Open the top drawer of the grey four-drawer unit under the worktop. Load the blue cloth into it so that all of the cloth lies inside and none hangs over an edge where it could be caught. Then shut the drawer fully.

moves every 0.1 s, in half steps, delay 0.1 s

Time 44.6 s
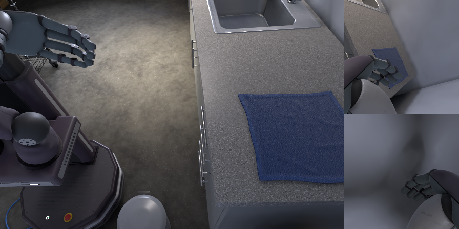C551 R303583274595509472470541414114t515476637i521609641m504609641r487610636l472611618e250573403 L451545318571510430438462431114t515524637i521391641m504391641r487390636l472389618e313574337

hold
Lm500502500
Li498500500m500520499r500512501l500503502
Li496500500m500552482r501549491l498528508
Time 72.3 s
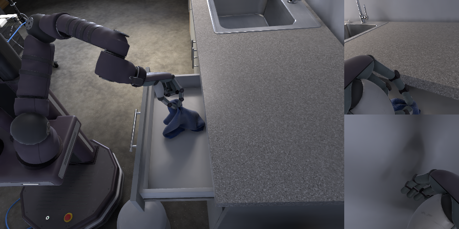C551 R303583274595509472470541414114t515476637i521609641m504609641r487610636l472611618e250573403 L495641365542585468425512434000t514467639i523453638m507462566r491464558l477465552e381591422

L505590416504506502500e571486468
L506588414504506500500e578486462
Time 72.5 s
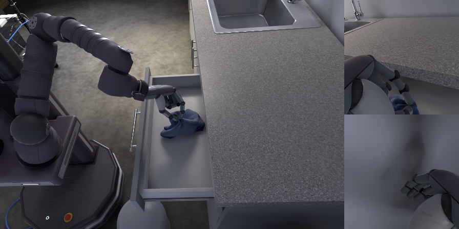C551 R303583274595509472470541414114t515476637i521609641m504609641r487610636l472611618e250573403 L495650357541585468424512436000t514467639i523453638m507462566r491464558l477465552e387589420

L503586415504506500500e583486453
L502582417e584488450
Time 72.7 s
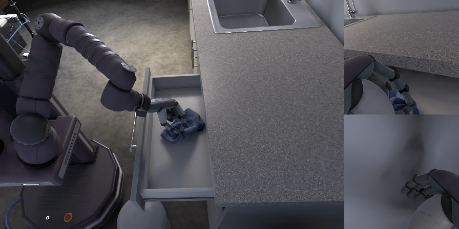C551 R303583274595509472470541414114t515476637i521609641m504609641r487610636l472611618e250574403 L496658350540586468423512437000t514467639i523453638m507462566r491464558l477465552e394588416

L503574426502504501500
L502562436502504501500
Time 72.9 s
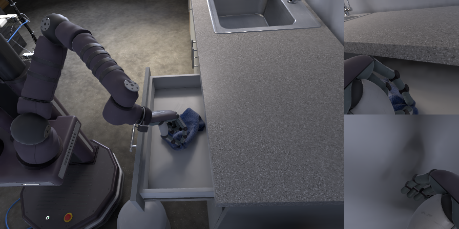C551 R303583274595509472470541414114t515476637i521609641m504609641r487610636l472611618e250574403 L496665343539586468422512438000t514467639i523453638m507462566r491464558l477465552e402588411

L500544453502504501500
L500530469
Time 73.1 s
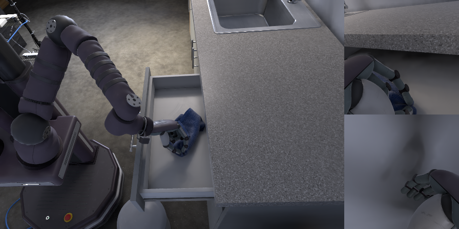C551 R304583274595509472470541414114t515476637i521609641m504609641r487610636l472611618e250574403 L497670338539586468421513440000t514466639i523453638m507462566r491464558l477465552e407587408

L500514482502502501500
hold
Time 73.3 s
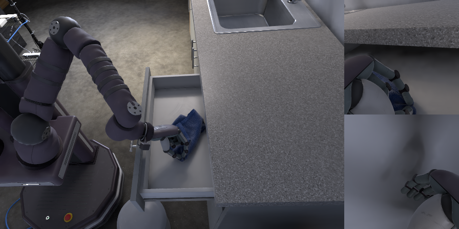C551 R303583274595509472470541414114t515476637i521609641m504609641r487610636l472611618e250573403 L497672336538587468421513440000t514466639i523453638m507462566r491464558l477465552e409587406

hold
hold
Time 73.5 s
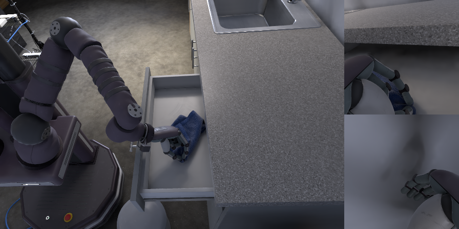C551 R303583274595509472470541414114t515476637i521609641m504609641r487610636l472611618e250573403 L497672336538587468421513440000t514466639i523453638m507462566r491464558l477465552e409587406

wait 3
L497498501
hold
hold
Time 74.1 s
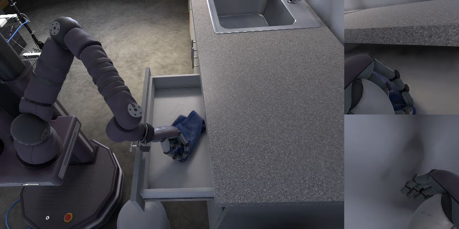C551 R303583274595509472470541414114t515476637i521609641m504609641r487610636l472611618e250573403 L497672336538587468421513440000t514466639i523453638m507462566r491464558l477465552e409587406

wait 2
Lt502493498i494504497m500501503r500501502l500501502
Lt501522503i493478503m500501507r500503507l501502505
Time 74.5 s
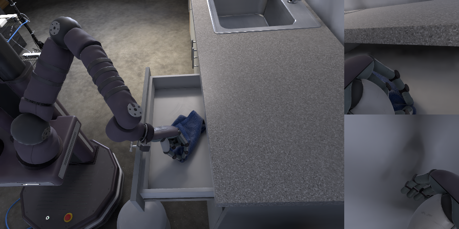C551 R304583274595509472470541414114t515476637i521609641m504609641r487610636l472611618e250573403 L497672336538587468421513440000t514466639i523453638m507462566r491464558l477465552e409587406

Lt503538502i495457503m500502512r500502509l501503510
Lt503538501i497457503m500502510r500501507
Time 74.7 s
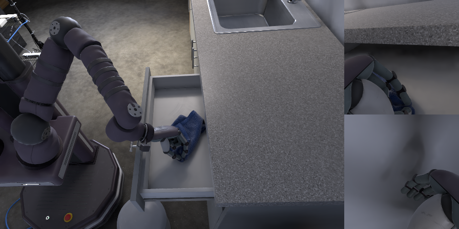C551 R304583274595509472470541414114t515476637i521609641m504609641r487610636l472611618e250573403 L497672336538587468421513440010t514477641i517441640m507464571r491466563l478467556e409587406

Lt500525498i498474499m500501507r500501506l500501505
Li499492499
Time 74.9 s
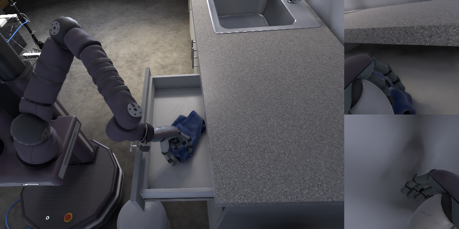C551 R304583274595509472470541414114t515476637i521609641m504609641r487610636l472611618e250573403 L497672336538587468421513440051t516504641i515409641m507465578r491467567l478468562e409587406

hold
hold
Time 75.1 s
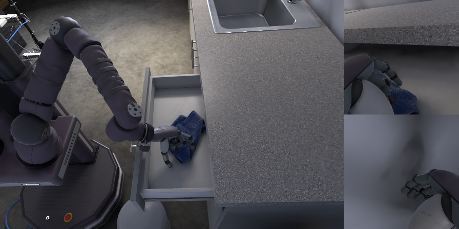C551 R304583274595509472470541414114t515476637i521609641m504609641r487610636l472611618e250573403 L497672336538587468421513440060t515510640i515406641m507465580r491468570l478468562e409587406

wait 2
L498490499
L498476499e490498506
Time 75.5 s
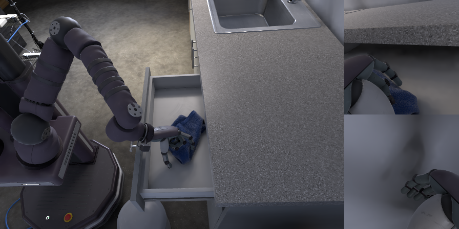C551 R304583274595509472470541414114t515476637i521609641m504609641r487610636l472611618e250573403 L497672336538587468421513440060t515511640i515406641m507465580r491468570l478468562e409587406

L498452499e480494510
L495430497e470488512
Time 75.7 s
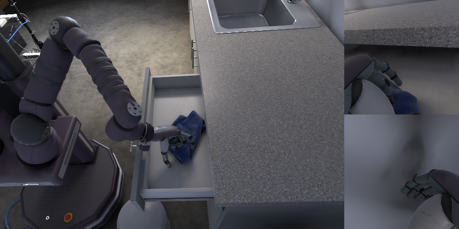C551 R304583274595509472470541414114t515476637i521609641m504609641r487610636l472611618e250573403 L497670336538587468421513440060t515511640i515406641m507465580r491468570l478468562e407587407

L487408498504498497500e460480505
L481394498509496495500e458474500
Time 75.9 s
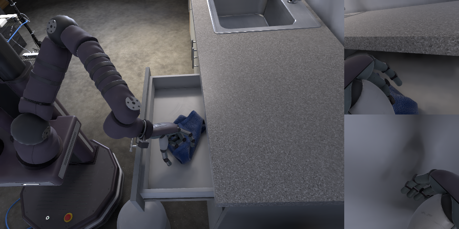C551 R304583274595509472470541414114t515476637i521609641m504609641r487610636l472611618e250573403 L496663336538587468421513440060t515511640i515406641m507465580r491468570l478468562e404585408

L478396496513494495500e463474493
L478410494513494495500
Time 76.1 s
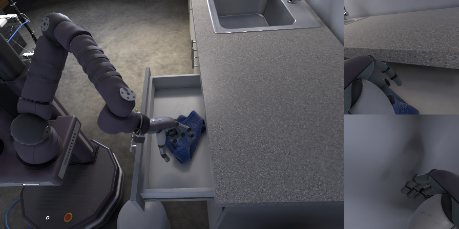C551 R303583274595509472470541414114t515476637i521609641m504609641r487610636l472611618e250573403 L495653336540587471422516439060t515511640i515406641m507465580r491468570l478468562e400582407

L482434496512496494500
L487456496509498495500
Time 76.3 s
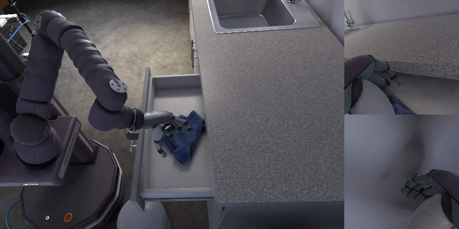C551 R303583274595509472470541414114t515476637i521609641m504609641r487610636l472611618e250574403 L493646336542588476423520439060t515511640i515406641m507465580r491468570l478468562e398581406

L490478497
L495490497
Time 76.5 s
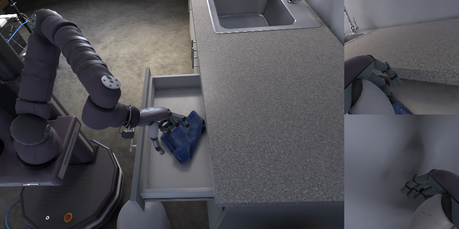C551 R303583274595509472470541414114t515476637i521609641m504609641r487610636l472611618e250574403 L492642336543588478424522439060t515511640i515406641m507465580r491468570l478468562e397580406

hold
hold
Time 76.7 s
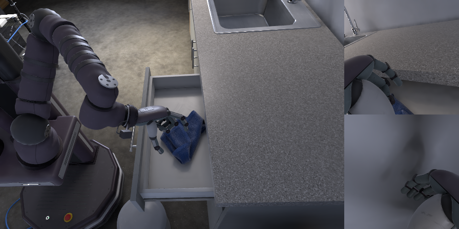C551 R303583274595509472470541414114t515476637i521609641m504609641r487610636l472611618e250574403 L491642336543588479424523439060t515511640i515406641m507465580r491468570l478468562e397580406

hold
L489498495502498501500t500490500i500510500
L474496490506494501500t500493501i500507500m500500499r500500499l500500499
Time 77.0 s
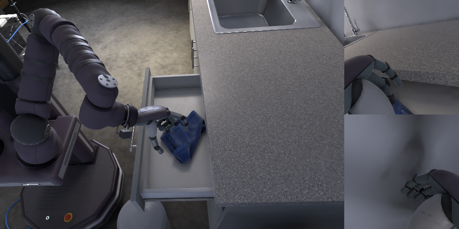C551 R303583274595509472470541414114t515476637i521609641m504609641r487610636l472611618e250574403 L491642336543588479424522439060t515510640i515406641m507465580r491468570l478468562e397579406

L451494481513490502500t500497500i500503500r500501500l500500501
L433494472517486502500t500499500i500502500l500500501
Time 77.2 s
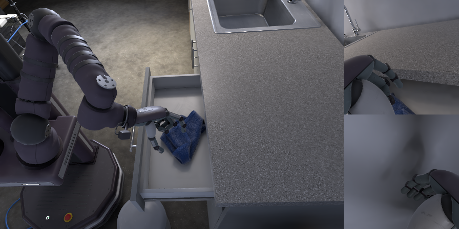C551 R303583274595509472470541414114t515476637i521609641m504609641r487610636l472611618e250574403 L489641335543588481425523438050t515504640i515413641m507465580r491468570l478468562e396577403

L407496462524482501500t501488500i501513499m500500498r500500498l500500499e505460438
L388498455529478501500t500498500i500503500m500500501r500499500l500500499
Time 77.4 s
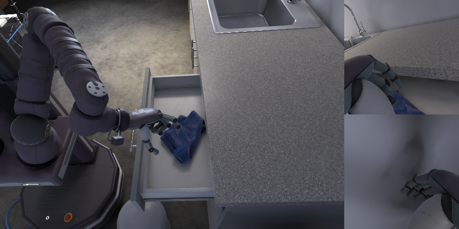C551 R303583274595509471470541414114t515476637i521609641m504609641r487610636l472611618e250574403 L483641333543589488428527436049t515503640i515414641m507465579r491468570l478468563e396574399

L377506452532476498500t500497500i500504500m500500501
L377518452536476495500t500503499i500495500r500500501l500500501
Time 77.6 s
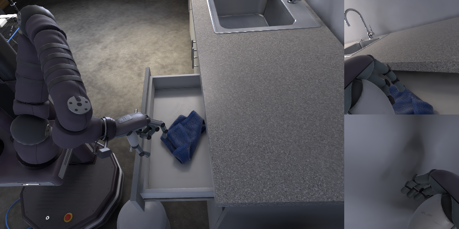C551 R303583274595509471470541414114t515476637i521609641m504609641r487610636l472611618e250574403 L473641330544590499433532434042t515499640i515419640m507465579r491468569l478468562e397570391

L388534455539478492500i500497500
L406546461541482489500
